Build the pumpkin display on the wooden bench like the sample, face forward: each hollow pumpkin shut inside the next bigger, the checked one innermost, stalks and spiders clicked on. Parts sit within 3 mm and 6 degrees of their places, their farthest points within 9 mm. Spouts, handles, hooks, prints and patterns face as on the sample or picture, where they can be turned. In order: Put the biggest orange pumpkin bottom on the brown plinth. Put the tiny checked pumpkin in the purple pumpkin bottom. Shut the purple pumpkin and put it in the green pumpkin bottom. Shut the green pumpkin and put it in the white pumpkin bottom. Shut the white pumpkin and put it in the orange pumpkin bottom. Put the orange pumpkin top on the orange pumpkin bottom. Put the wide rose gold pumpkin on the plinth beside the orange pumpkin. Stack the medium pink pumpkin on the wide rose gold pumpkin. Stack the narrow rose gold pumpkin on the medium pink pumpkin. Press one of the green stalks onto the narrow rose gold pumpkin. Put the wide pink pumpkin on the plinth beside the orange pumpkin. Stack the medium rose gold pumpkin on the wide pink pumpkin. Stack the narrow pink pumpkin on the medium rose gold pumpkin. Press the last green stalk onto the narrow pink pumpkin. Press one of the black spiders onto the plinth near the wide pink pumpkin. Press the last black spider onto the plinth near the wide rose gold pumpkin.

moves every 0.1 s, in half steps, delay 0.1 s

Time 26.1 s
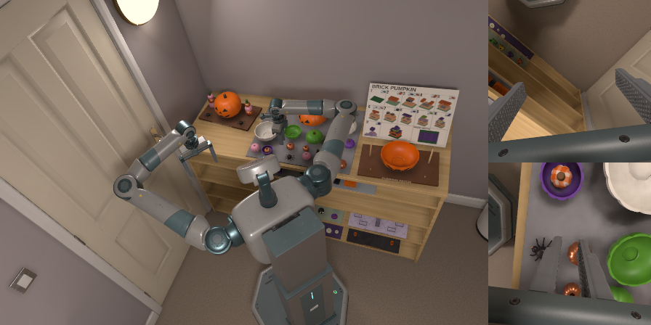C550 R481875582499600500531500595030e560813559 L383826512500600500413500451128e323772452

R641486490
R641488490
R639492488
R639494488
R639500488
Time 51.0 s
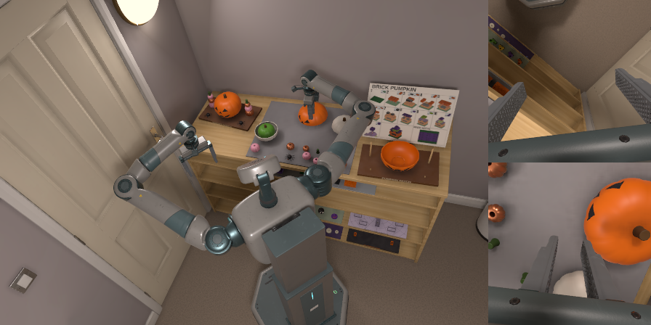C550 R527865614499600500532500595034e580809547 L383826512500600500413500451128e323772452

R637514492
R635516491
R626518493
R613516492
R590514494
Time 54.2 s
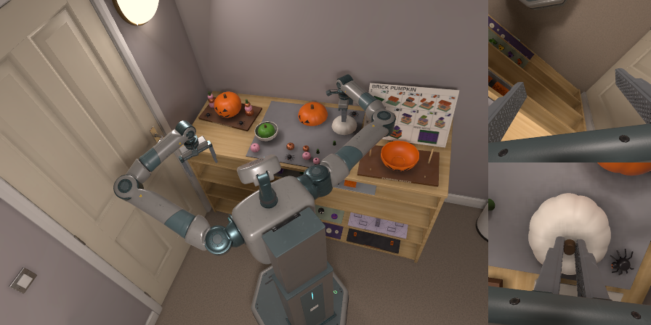C550 R569880612500600500532500595017e597812532 L383826512500600500413500451128e323772452

R467434499e486484515 Le502500503
R440428499
R417428501
R401432503
R388438502
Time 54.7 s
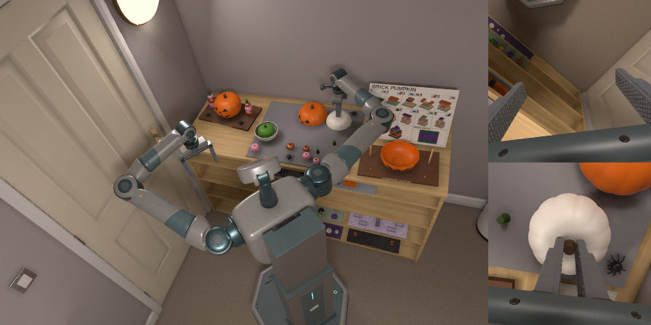C550 R559867613500600500532500595017e594809534 L383826512500600500413500451128e323772452

R378444502
R371454502
R364464503
R361474502e425488560 Le501504504
R359478503
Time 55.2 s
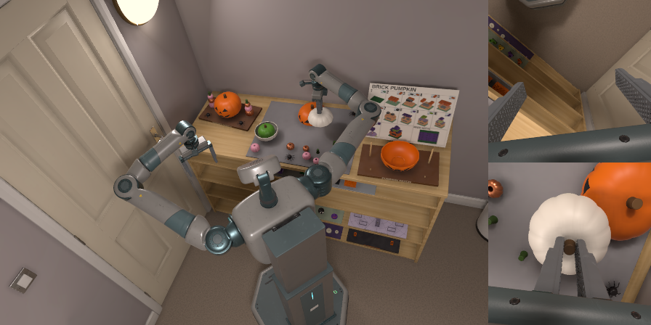C550 R532858614500600500532500595017e583807545 L383826512500600500413500451128e323772452

R362480504
R362482504
R362482504
R361482502
R361482502
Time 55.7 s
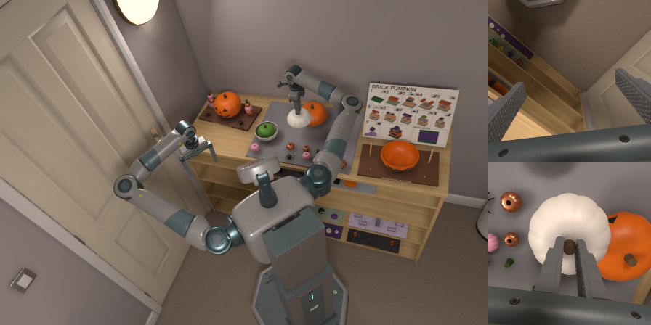C550 R503854615500600500532500595017e565805556 L383826512500600500413500451128e323772452

R361482502
R361482502
R364486503501498502500
R374490503e390486525
R391494503
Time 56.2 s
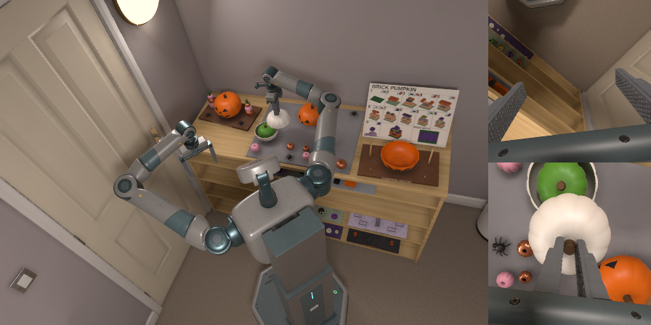C550 R473851616500600499531501595017e542803565 L382826512500600500413500451128e323772452

R417500501
R443504499
R469504498
R489502498
hold
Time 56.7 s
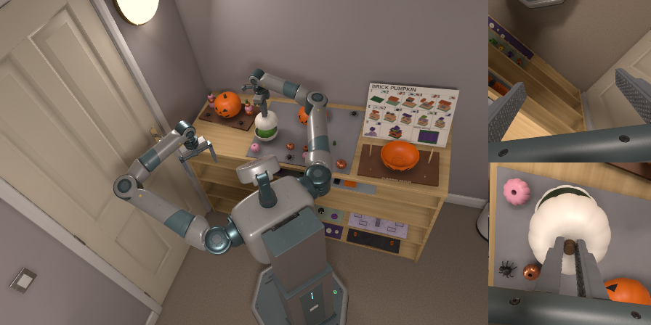C550 R458852616500600500531500595017e527802568 L382826512500600500413500451128e323772452

hold
hold
R488506494
R480520492
R479542491
R488558494
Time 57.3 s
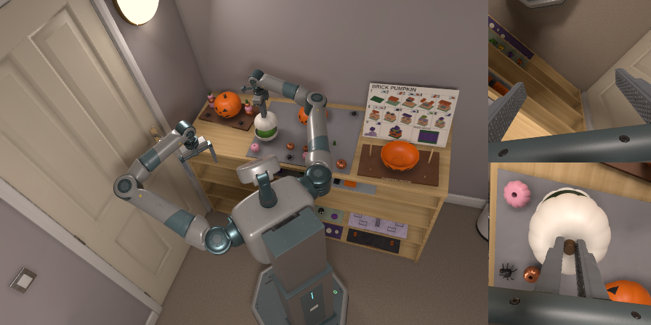C550 R457854616499600500531500595017e526802568 L382826512500600500413500451128e323772452

R496560495
R500554497
R500540497
R500530497
R500524497
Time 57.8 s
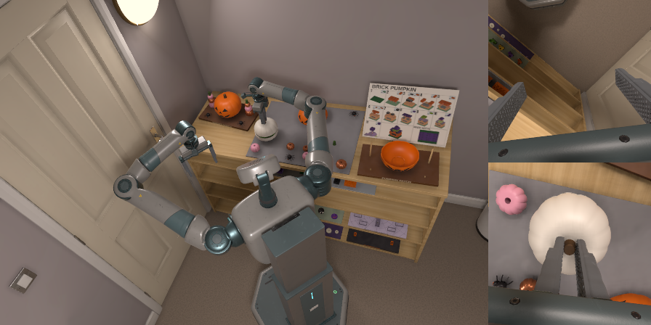C550 R455865616499600500531500595017e526808568 L382826512500600500413500451128e323772452

R500520497
R500518497
R500512497
R500506497
R500502497
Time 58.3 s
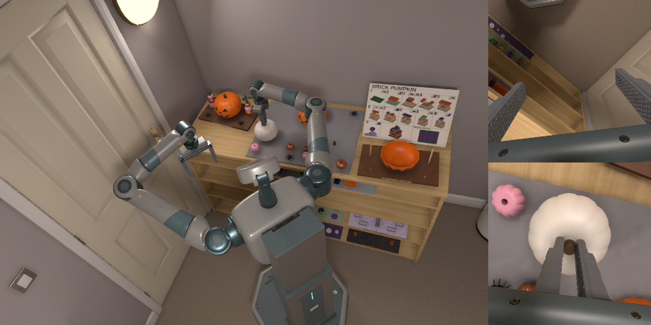C550 R455868615499600500531500595017e526810568 L382826512500600500413500451128e323772452

R500500497
hold
hold
R504480495 L500498497
R510462493
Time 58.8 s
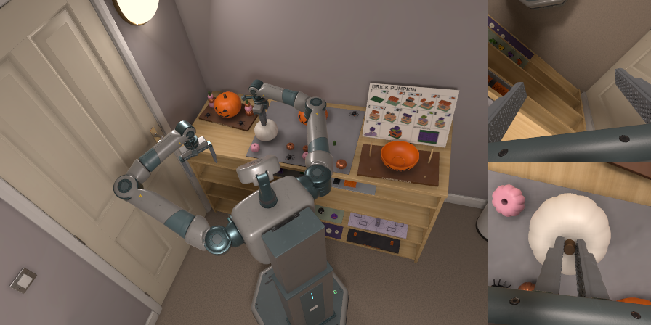C550 R455868616499600500531500595017e526810568 L382826512500600500413500451128e323772452

R530450483
R555452470
R586458455
R608462444
R621464439499500498500
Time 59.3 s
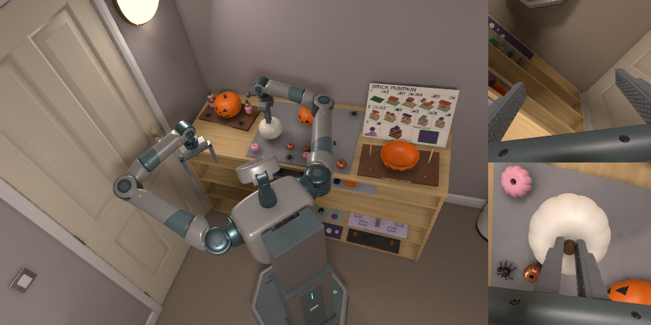C550 R465860611500600501531500595017e535807567 L382826512500600500413500451128e323772452

R625466437
R626468436
R623466435
R626466436500498500500
R625466434
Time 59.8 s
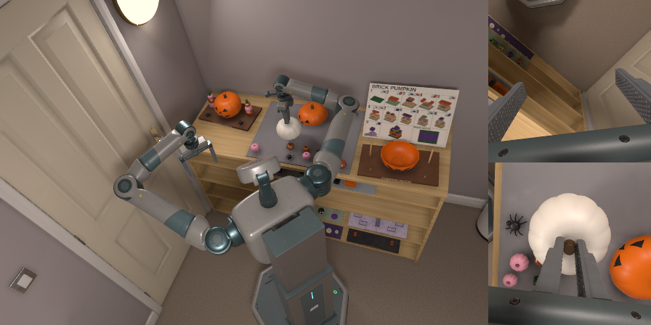C550 R492854598500600501531499595017e562806558 L383826512500600500413500451128e323772452

R626466436
R625466434
R626466436497498500500
R626468436
R626466436
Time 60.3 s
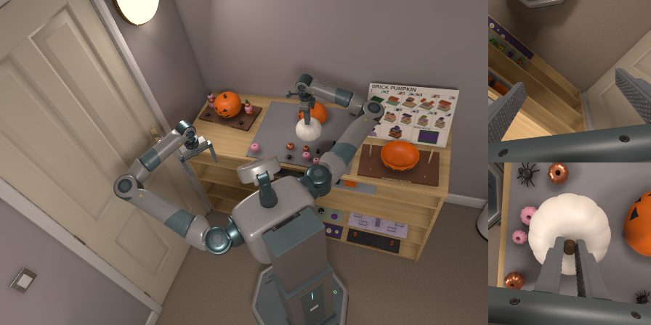C550 R519848585500600500530500596017e585805543 L383826512500600500413500451128e323772452

R623466435
R623466435
R623466435
R626466436
R625468437
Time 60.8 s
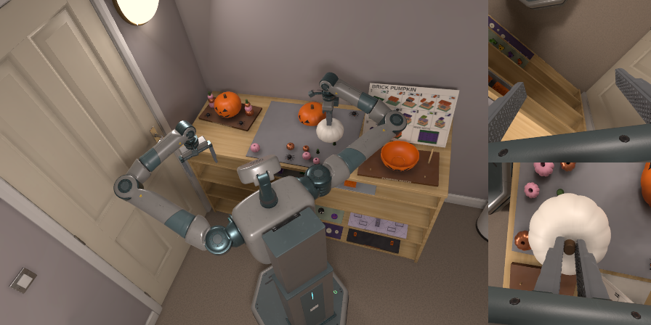C550 R546842572499600500529500596017e604806523 L383826512500600500413500451128e323772452

R622468436500498500500
R620470438e545496398
R622470436e543484390
R623470435e539462380
R625474434e532442373
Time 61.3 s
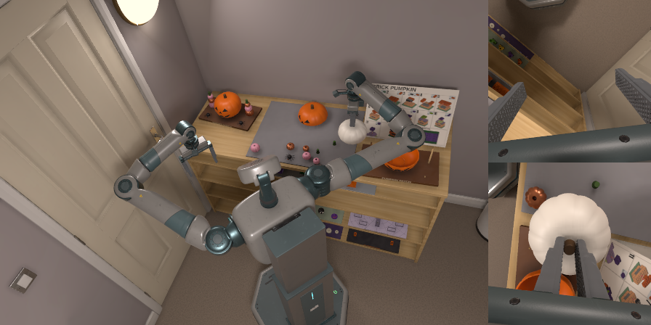C550 R572836560499600500528500596017e616806500 L383826512500600500413500451128e323773452

R625478434e523424365
R625490434500498497500e512412360
R625500437e500406367
R623514435e492418380
R623528438
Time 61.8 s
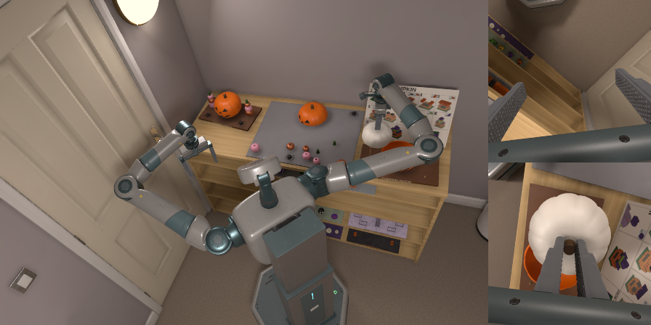C550 R599835547499600500527500596017e621791470 L383826512500600500413500451128e323773452

R613538441
R600542447
R578538458
R555530470
R529516482
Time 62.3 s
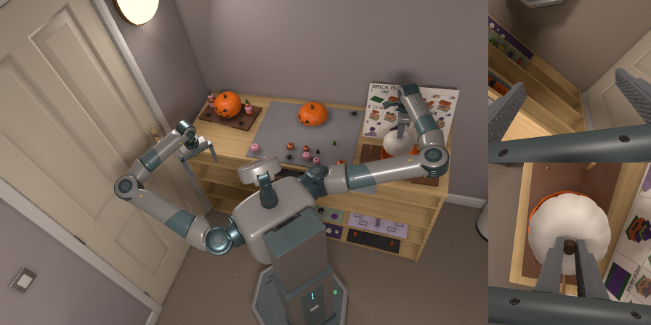C550 R621843536499600500527500596017e620786452 L383826512500600500413500451128e323773453

R513506491
hold
hold
hold
R498518497
R498542497500498500500
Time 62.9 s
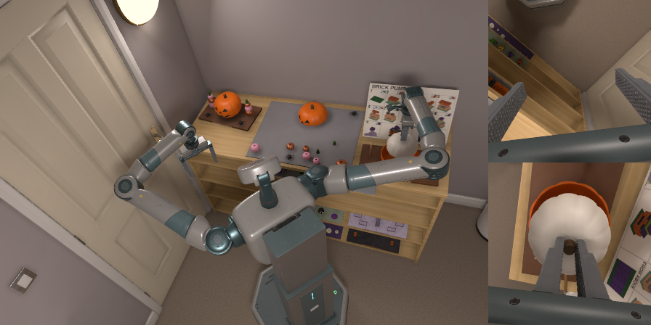C550 R624845535500600500527500596017e620787450 L383826512500600500413500451128e323773453

R498566497
R496576498e506530501
R496570498
R498556497
R499538496
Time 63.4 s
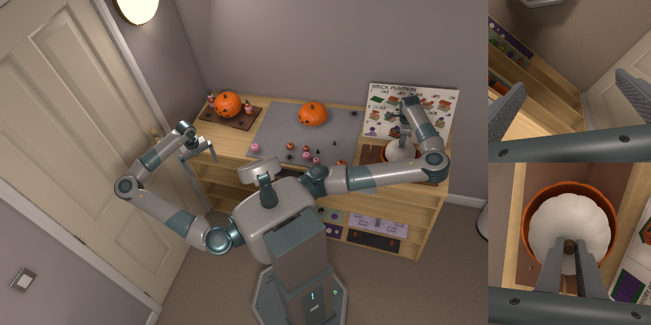C550 R624860535500600500526500596017e621792450 L383826512500600500413500451128e323773453

R498526497
R498514497
hold
hold
hold
R499500498500500500512
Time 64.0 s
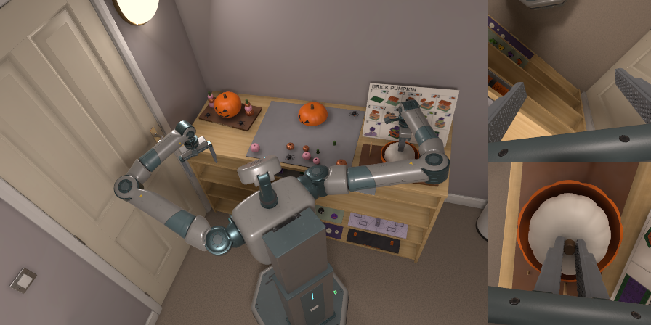C550 R624865535500600500526500596017e621793450 L382826512500600500413500451128e323773453

hold
hold
hold
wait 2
R499476498
R494456502
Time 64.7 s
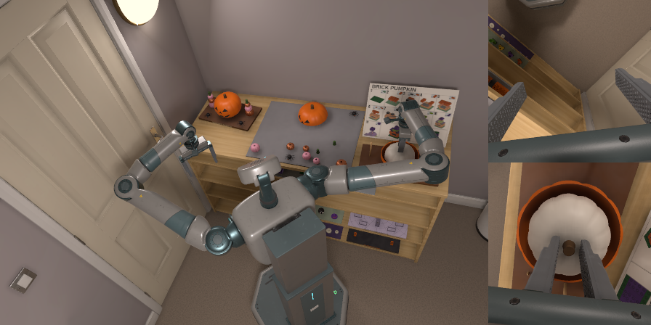C550 R624865535500600500526500596029e621793450 L383826512500600500413500451128e323773453

R483448517
R466458535e503494538
R445474560e505504565
R427486580500502500500
R416494593
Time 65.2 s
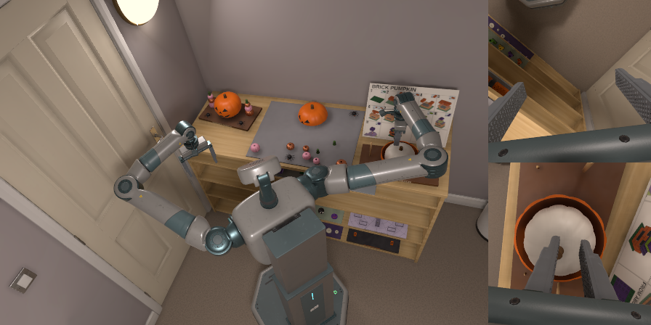C550 R617857542500600500526500596029e621791456 L382826512500600500413500451128e323773453

R413498598500502500507
R411498599e493518616
R411498599e488528620
R410498600503502500500
R410500600
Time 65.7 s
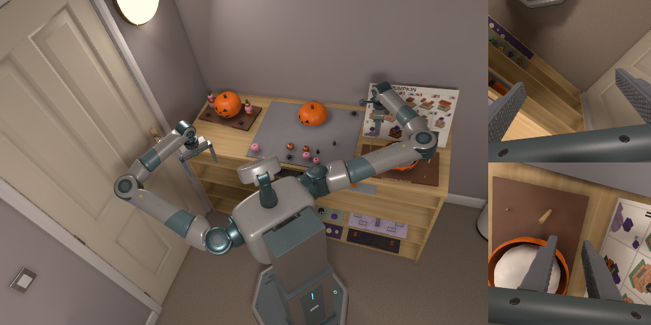C550 R599857563500600499528501596036e621794479 L382826512500600500413500451128e323773453

R410500597
R410500597
R410500597
R411500599
R411502599500502500500
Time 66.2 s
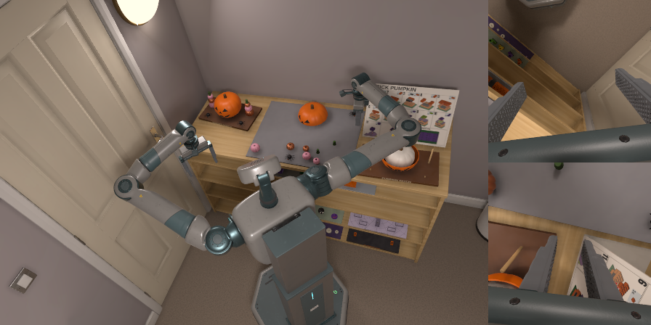C550 R579857585500600500528500596036e614801505 L382826512500600500413500451128e323773452

R411504599
R411506599502502499500
R411508599
R411510599503502500500e409532606
R410512597
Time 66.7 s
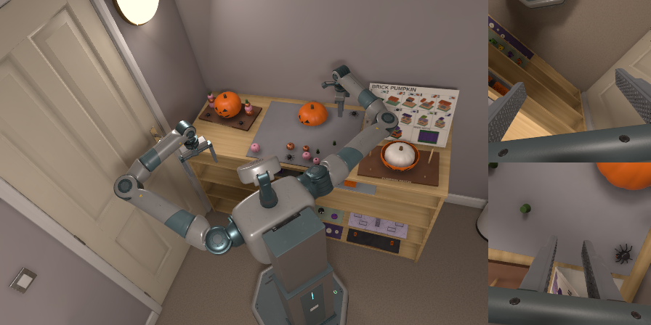C550 R560859607500600499530501596036e598812530 L383826512500600500413500451128e323772452

R413512598502502499500
R413514598
R413516598
R413518595
R419518589504502499500
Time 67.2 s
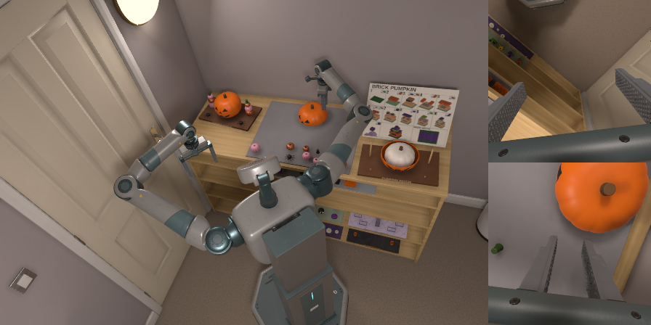C550 R541863628500600499531501595036e575816550 L382826512500600500413500451128e323772452

R429516579
R444512563
R461506545
R479502525502500499500
hold
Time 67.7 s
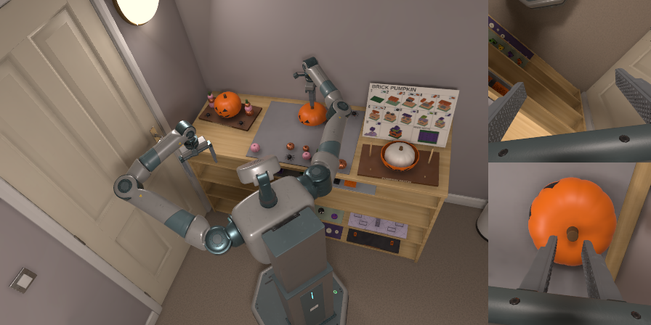C550 R528866643500600500531500595036e553815562 L382826512500600500413500451128e323772452

hold
hold
hold
R498514497
R496528495
